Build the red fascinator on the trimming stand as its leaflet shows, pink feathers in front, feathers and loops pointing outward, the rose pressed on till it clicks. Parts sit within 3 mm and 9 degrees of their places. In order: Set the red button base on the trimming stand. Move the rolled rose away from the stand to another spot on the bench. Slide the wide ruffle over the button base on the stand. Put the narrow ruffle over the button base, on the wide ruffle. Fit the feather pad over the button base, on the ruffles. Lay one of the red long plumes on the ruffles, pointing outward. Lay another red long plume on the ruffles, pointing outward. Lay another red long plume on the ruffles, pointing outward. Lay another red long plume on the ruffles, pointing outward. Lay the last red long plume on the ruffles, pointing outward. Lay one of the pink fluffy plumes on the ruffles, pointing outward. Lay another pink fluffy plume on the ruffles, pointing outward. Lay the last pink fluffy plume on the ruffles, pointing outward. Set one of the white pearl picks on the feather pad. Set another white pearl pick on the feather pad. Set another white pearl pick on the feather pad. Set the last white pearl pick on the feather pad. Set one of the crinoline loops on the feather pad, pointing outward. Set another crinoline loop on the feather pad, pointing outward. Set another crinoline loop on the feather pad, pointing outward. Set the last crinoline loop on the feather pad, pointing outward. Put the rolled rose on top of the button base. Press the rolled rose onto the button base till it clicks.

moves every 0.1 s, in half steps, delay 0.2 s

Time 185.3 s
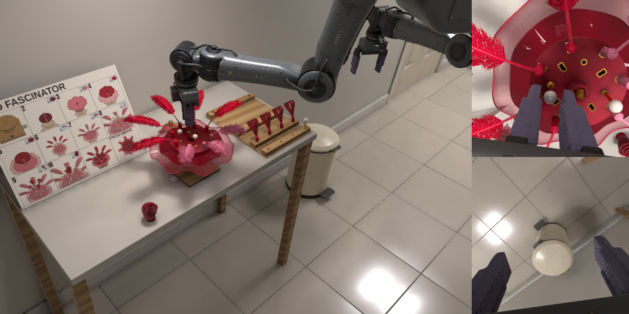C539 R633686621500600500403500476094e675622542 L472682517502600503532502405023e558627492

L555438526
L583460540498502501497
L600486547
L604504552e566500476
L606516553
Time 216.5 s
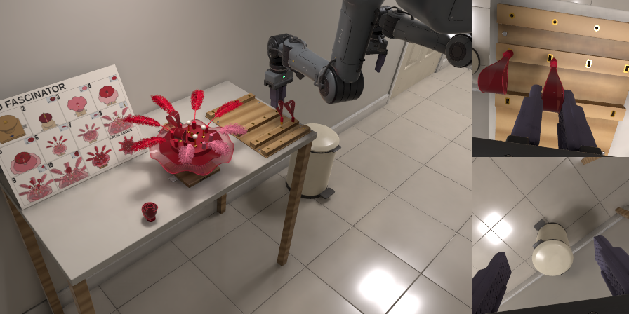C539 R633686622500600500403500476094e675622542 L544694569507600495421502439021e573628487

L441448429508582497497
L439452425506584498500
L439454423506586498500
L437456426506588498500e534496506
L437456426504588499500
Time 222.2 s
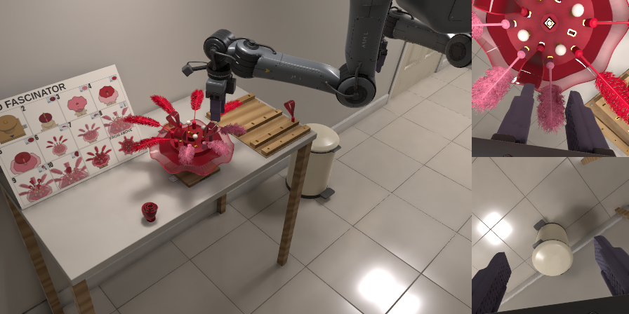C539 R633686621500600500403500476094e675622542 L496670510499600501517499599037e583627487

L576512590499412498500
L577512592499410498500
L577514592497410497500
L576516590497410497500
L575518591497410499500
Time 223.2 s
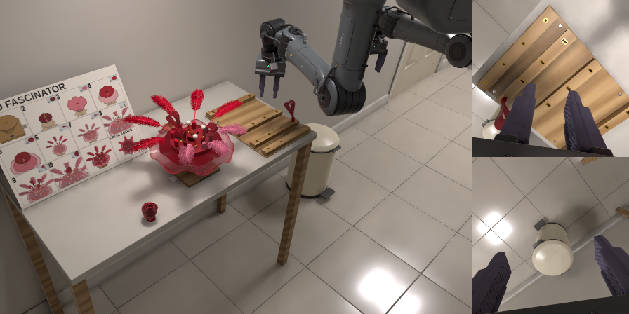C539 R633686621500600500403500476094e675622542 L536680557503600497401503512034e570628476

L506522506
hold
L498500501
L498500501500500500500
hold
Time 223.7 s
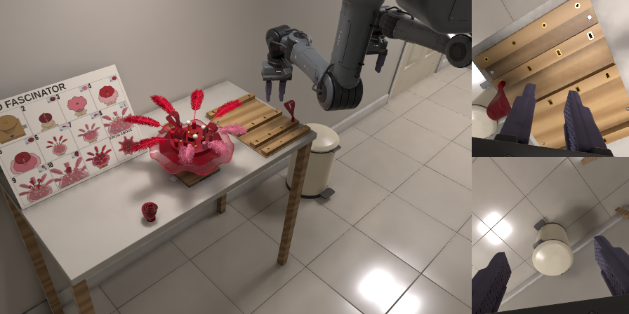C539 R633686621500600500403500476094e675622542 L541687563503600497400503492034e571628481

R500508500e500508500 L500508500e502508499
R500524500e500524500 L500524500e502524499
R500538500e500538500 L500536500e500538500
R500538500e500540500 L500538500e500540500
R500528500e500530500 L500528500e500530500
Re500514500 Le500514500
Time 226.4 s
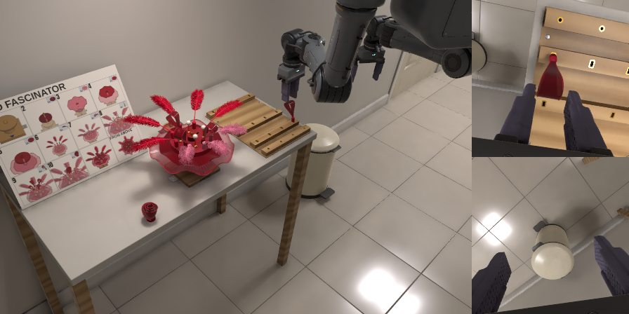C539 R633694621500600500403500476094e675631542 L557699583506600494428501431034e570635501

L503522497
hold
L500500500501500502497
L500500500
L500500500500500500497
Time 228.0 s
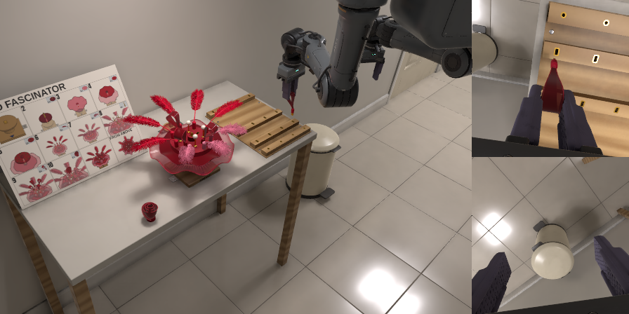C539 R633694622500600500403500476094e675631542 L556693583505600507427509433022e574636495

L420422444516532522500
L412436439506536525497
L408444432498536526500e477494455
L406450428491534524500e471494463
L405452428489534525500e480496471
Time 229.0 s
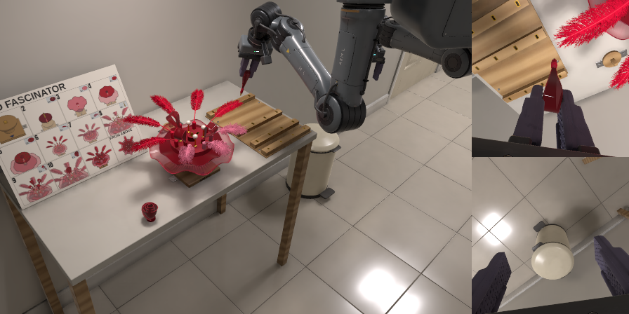C539 R633694621500600500403500476094e675631542 L512657550479595524402481490019e570635467

L406486426478536511500
L418518430477534499500
L436550439474530485500
L459578459477520474500
L479590475480510471500
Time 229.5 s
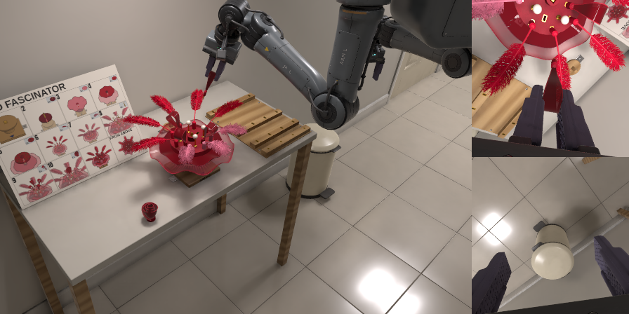C539 R633694621500600500403500476094e675631542 L485653528478597513408475531019e566636478

L496574489485504475500
L503548495492502482500
L502524499
L500508500
hold
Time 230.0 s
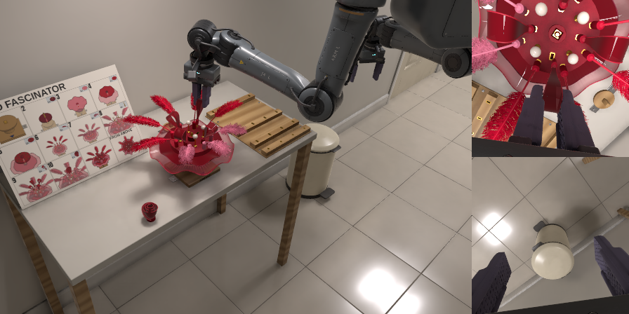C539 R633694621500600500403500476094e675631542 L482671522501600501408500540019e560636483

hold
L501514502496500501500
L501530504492500503500
L503534501
L500528500
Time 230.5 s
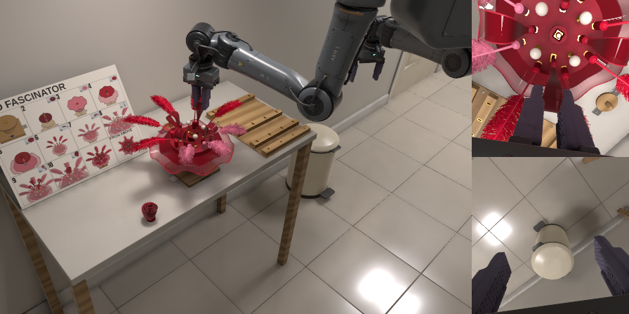C539 R633694621500600500403500476094e675631542 L482674523500600499408500540019e560636482

L501516502
L501504502
hold
hold
hold
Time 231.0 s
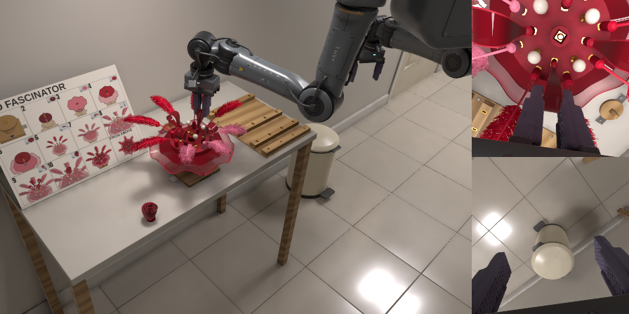C539 R633694621500600500403500476094e675631542 L482679523499600498408501540019e561636482

hold
hold
hold
L500500500500500500518
hold
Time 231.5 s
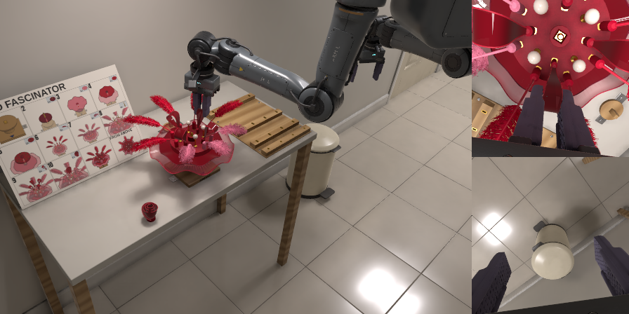C539 R633694621500600500403500476094e675631542 L482679523499600498408500540019e561636482

hold
hold
hold
hold
hold
hold
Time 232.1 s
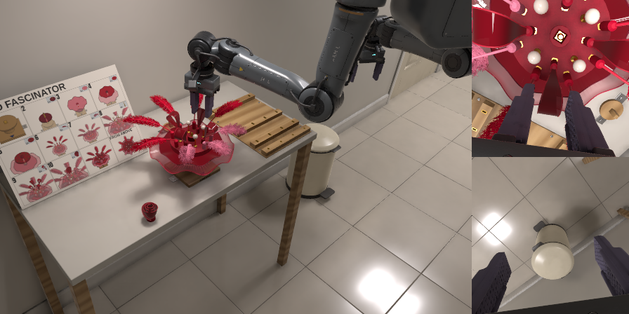C539 R633694621500600500403500476094e675631542 L482679523499600498408500540037e561636482

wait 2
L500482500
L499464498
L496454493
L492456484500498500500
L480468454500492500500
L466480423502486499517
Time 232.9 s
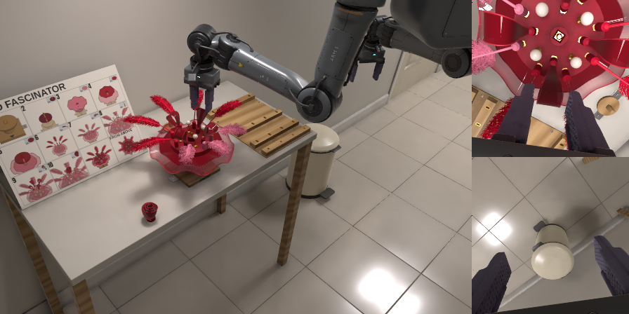C539 R633694621500600500403500476094e675631542 L482672522499600498408500540037e559636481

L457492403502484499500e487498487
L452502394500484500500
L450508388500482500500
L450510388500482500500
L448516389500482500500
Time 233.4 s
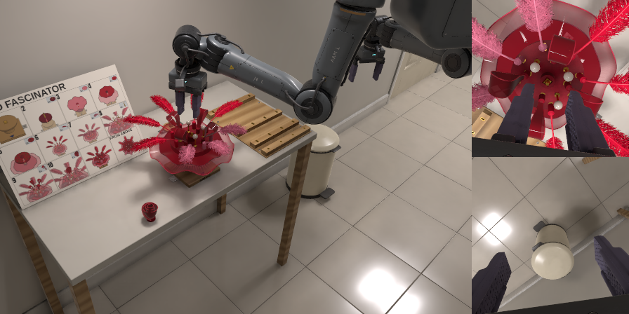C539 R633694621500600500403500476094e675631542 L472668501500600499404500529037e556635478

L449522391500482500500
L452534394501482502500
L456550399501484502500
L460570412500486500500
L465586427498488501500
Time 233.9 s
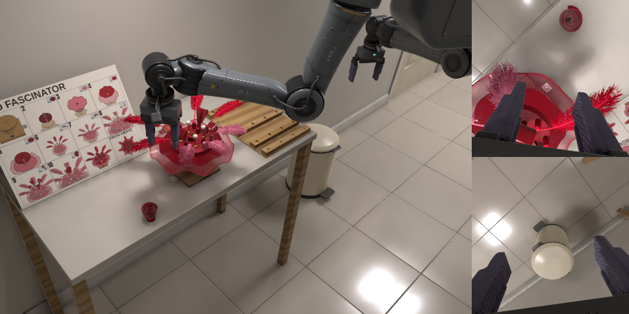C539 R633694621500600500403500476094e675631542 L459673471500600500401500512054e547633478

L477598451498492501500
L486600471498496501500
L494580487
L497552497
L498526501
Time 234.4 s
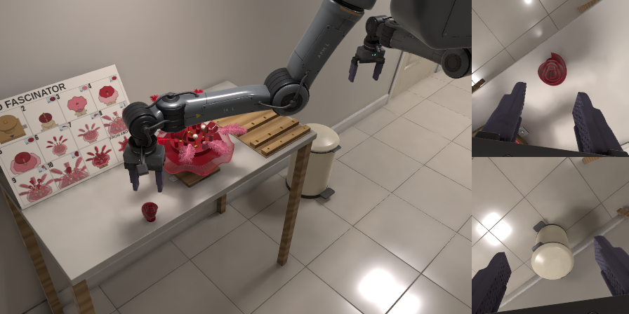C539 R633694621500600500403500476094e675631542 L452697453501600501400501502054e536629478

hold
hold
L501512502
L501526502
L500534500
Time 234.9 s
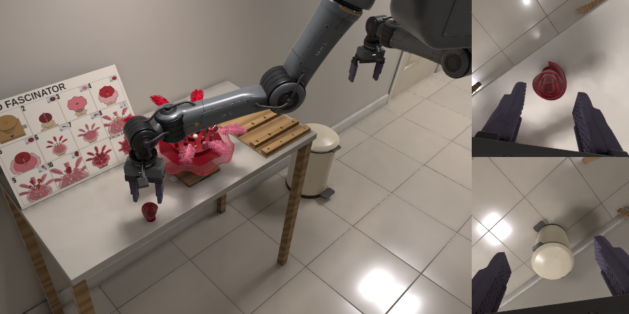C539 R633694621500600500403500476094e675631542 L451704453500600500400500502054e535628479

L500536500e485492505
L500532500
L501528502
L502516499
hold
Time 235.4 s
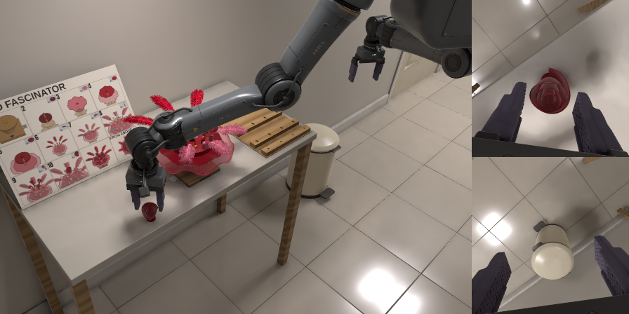C539 R633694621500600500403500476094e675631542 L451713453500600500400500503054e532627479

hold
L500500500500500500484
hold
hold
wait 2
L500500500500500500492
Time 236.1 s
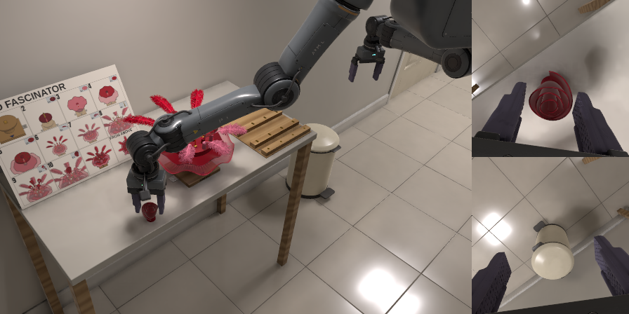C539 R633694621500600500403500476094e675631542 L451715453500600500400500503048e531626479

hold
hold
hold
hold
hold
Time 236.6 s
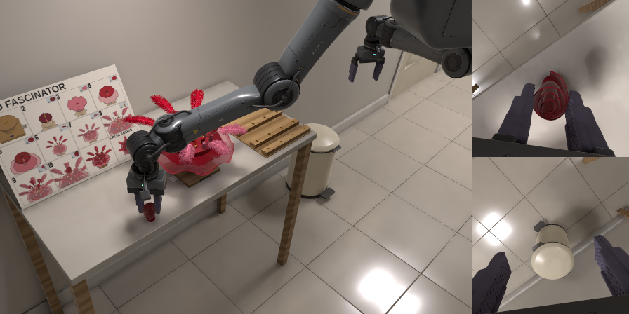C539 R633694621500600500403500476094e675631542 L451715453500600500400500503035e531626479

hold
L500500500500500500503
L500498500
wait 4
L498500501501500502497
hold
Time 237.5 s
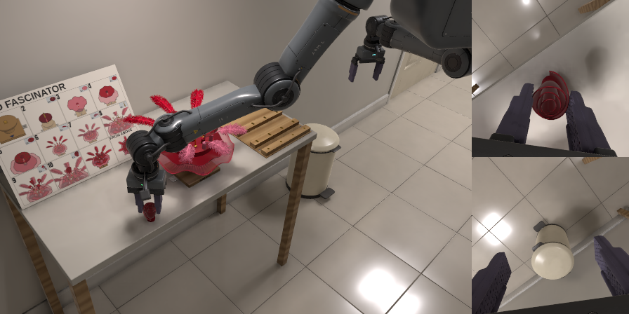C539 R633694621500600500403500476094e675631542 L451714453500600500400500503038e531627479

L501500502500500500508
hold
hold
L500500500500500500490
hold
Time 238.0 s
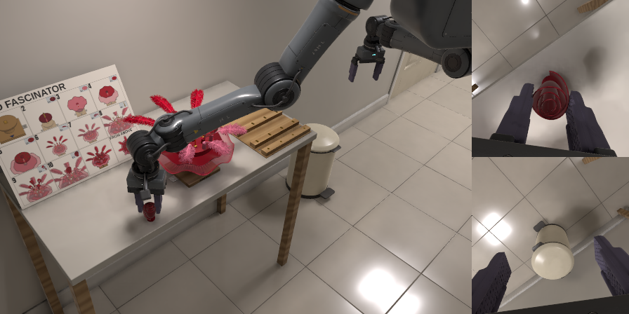C539 R633694621500600500403500476094e675631542 L451714453500600500400500502038e531627479

hold
hold
hold
L500500500500500500504
hold
hold
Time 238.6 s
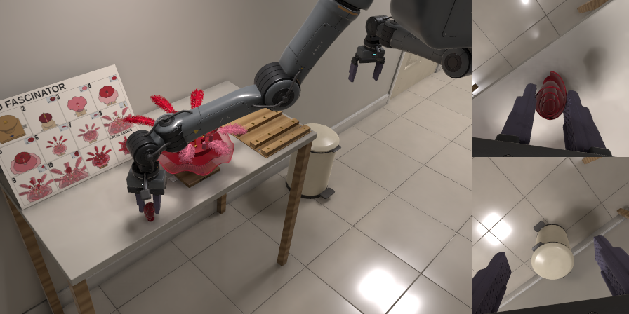C539 R633694621500600500403500476094e675631542 L451714453500600500400500503031e531627479

hold
hold
L500484500
L500464500
L501438502500498500497
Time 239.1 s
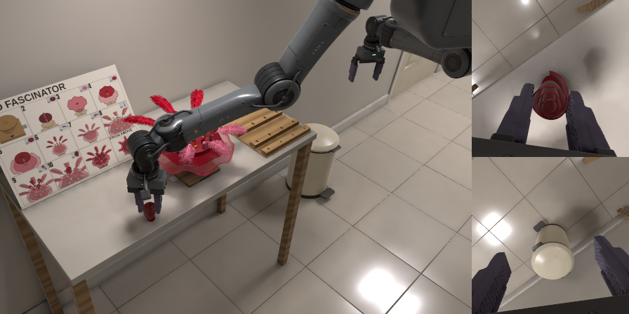C539 R633694621500600500403500476094e675631542 L451714453500600500400500502038e532627479

L504416505500498500509
L506400513500498500500
L512394523499496498490
L517398539501492497500
L521406552501488497500
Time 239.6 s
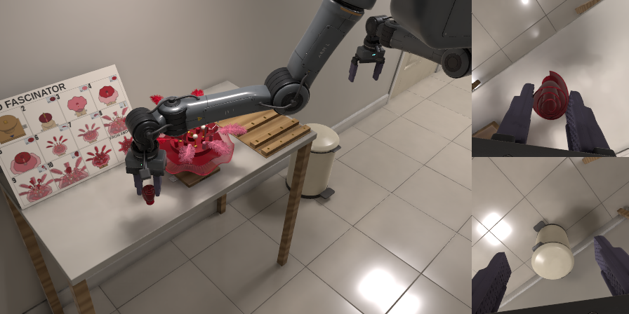C539 R633694621500600500403500476094e675631542 L452695454499600500400499501037e538630479

L528416566500486500500
L536428577500484500500
L540442588501482497505e521504480
L542454594501482497500e516502480
L543466597502480499500
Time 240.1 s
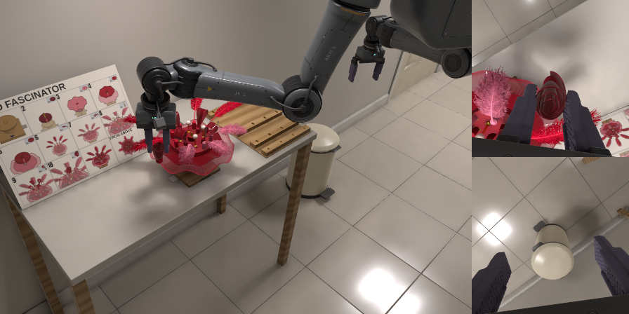C539 R633694621500600500403500476094e675631542 L459671470499600499401499490031e547633476

L544478601502478499500
L544496601501480497500
L542514596502482499500
L533540573500484500500
L522558547500490500500
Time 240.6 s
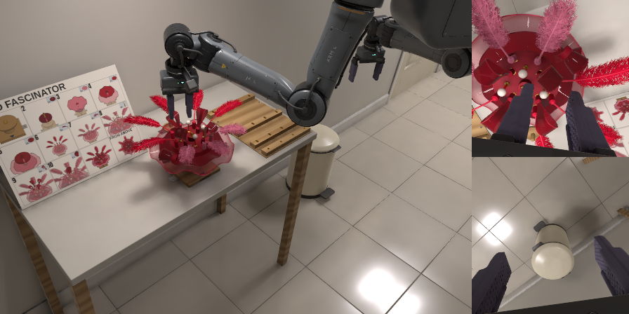C539 R633694621500600500403500476094e675631542 L470663497499600500404499472038e551633473

L510556524
L503542509502498499500
L500522500
hold
hold
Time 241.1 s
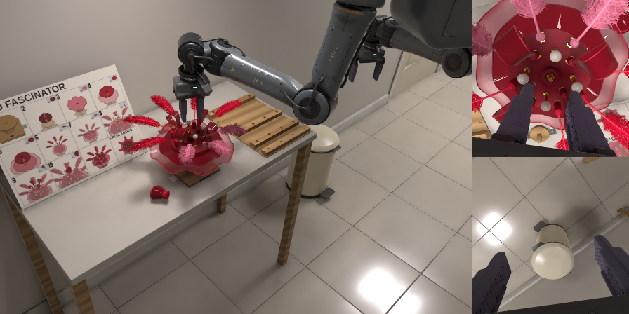C539 R633694621500600500403500476094e675631542 L475675509500600500407500464038e556635477

hold
hold
hold
hold
L500484500
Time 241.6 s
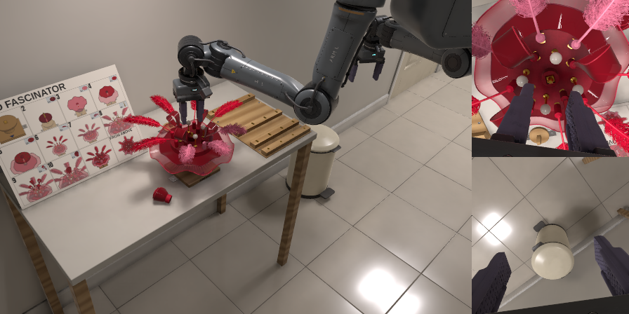C539 R633694621500600500403500476094e675631542 L475676508499600500407500464038e557635478

L500468500
L498456501e478494478
L499454498e478494478
L496468489502504499500
L491486478506510498523
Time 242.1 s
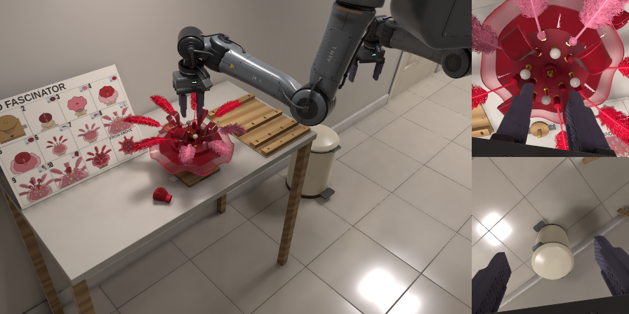C539 R633694621500600500403500476094e675631542 L475667508499600500407499464038e553634474

L482498460512520498500
L473504439519528500500
L467512418523534501500
L461518410528540501500
L460520406528542503500
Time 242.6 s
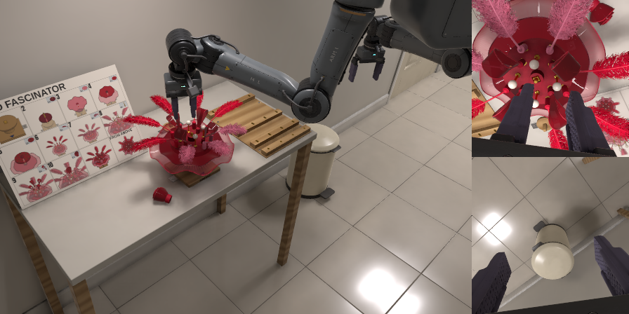C539 R633694621500600500403500476094e675631542 L471666497501599512402503481038e555635480

L460524404528540508500
L460530404528538510500
L464538411527536510500
L468548424523530511500
L475556443516524509500
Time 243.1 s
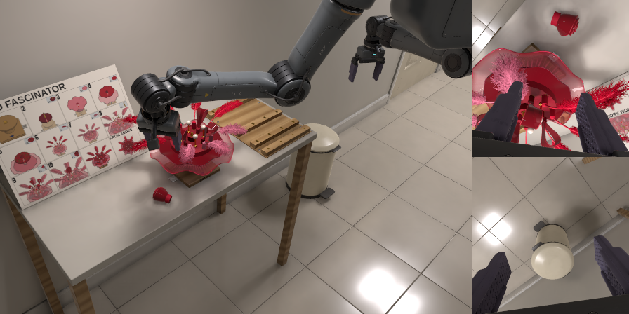C539 R633694621500600500403500476094e675631542 L459674469506591541402497522061e535629490

L485550467508514506500
L493538485
L497520497499500503500
L500506500
hold
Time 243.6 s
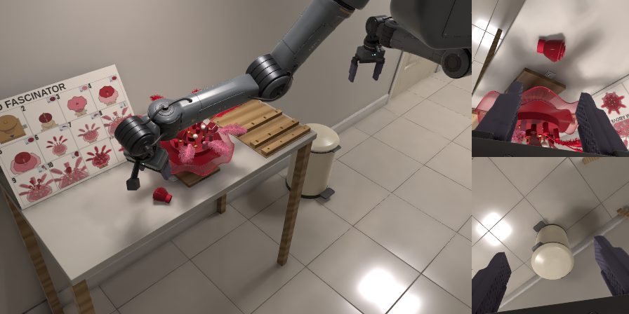C539 R633694621500600500403500476094e675631542 L456686461507588548406490533061e526624485

hold
R500502500
R500510500e500510500 L500510500e497508499
R500526500e500526500 L500528500e497524499
R500538500e500538500 L500540500e498536501
R500540500e500542500 L500540500e498540501
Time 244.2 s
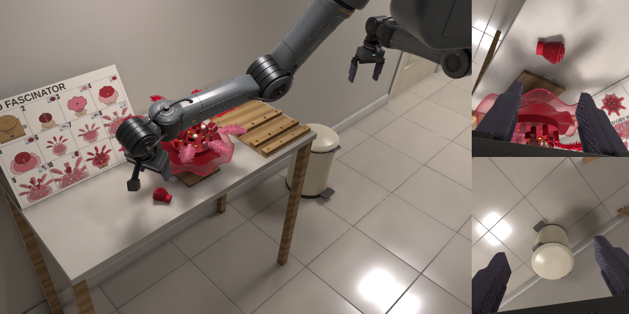C539 R633695622500600500403500476094e675632542 L456687461506588547406489533061e527625485

R500532500e500536500 L500530500e498536501
R500516500e500520500 L500516500e500520500
L500504500e498504501
Le498498501
hold
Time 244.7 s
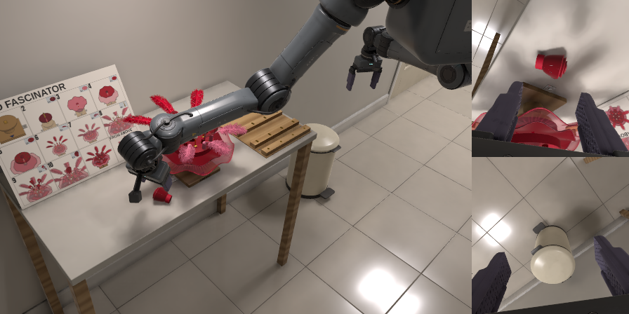C539 R633704621500600500403500476094e675641542 L456696461506588547406489532061e527634485

hold
L501516508
L501534516
L504552524500498500500
L503562528500496500500
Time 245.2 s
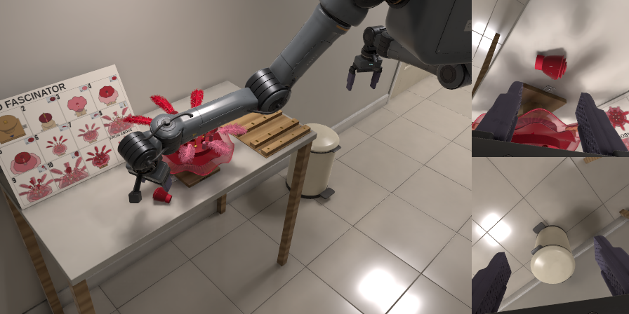C539 R633704621500600500403500476094e675640542 L456697462506588547406489532061e527634485

L504562530499496498500
L503554527
L503544520
L502536518
L501530516
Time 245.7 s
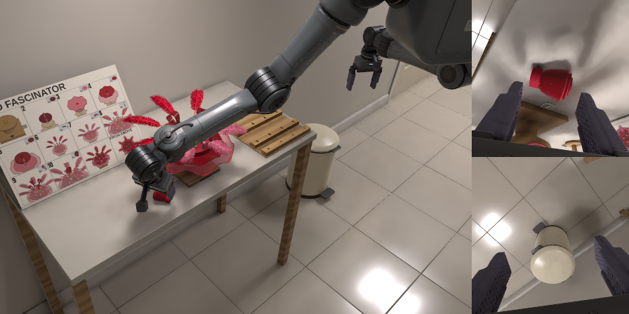C539 R633704622500600500403500476094e675640542 L457712469506588547405490530061e526634487

L501524515
L501514508
L501504502
hold
hold
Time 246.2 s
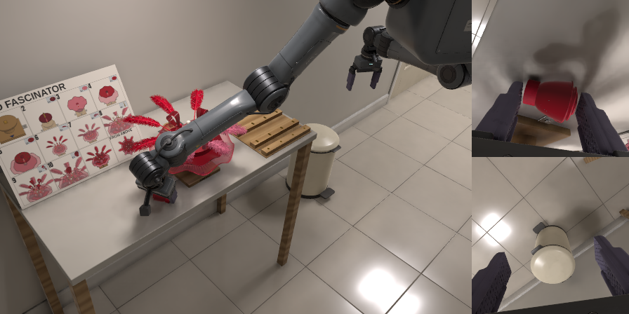C539 R633704621500600500403500476094e675640542 L457720473506588547405490531061e526633487

L500500500500498500482
hold
hold
hold
hold
L500500500500500500493
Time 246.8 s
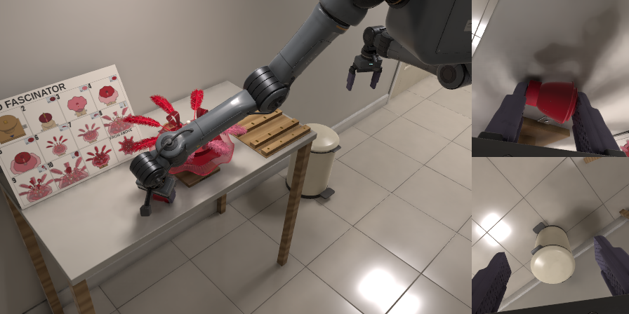C539 R633704621500600500403500476094e675640542 L457720473505588547405490530049e526633487

hold
hold
hold
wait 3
L499490496499496498500
L494482489496490495500
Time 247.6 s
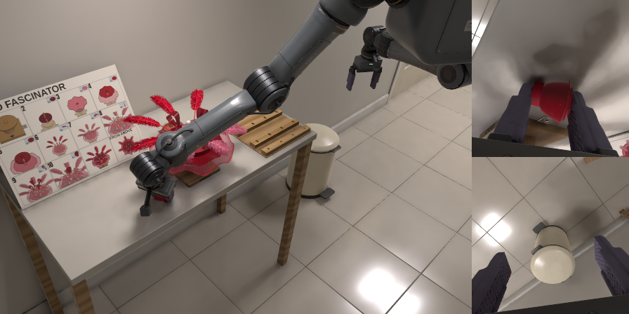C539 R633704621500600500403500476094e675640542 L457720473505588547405490530041e526633487

L485484473492476488500
L477490457487460479500
L469490439481442475500
L466490429476430472500
L469492439475424470500
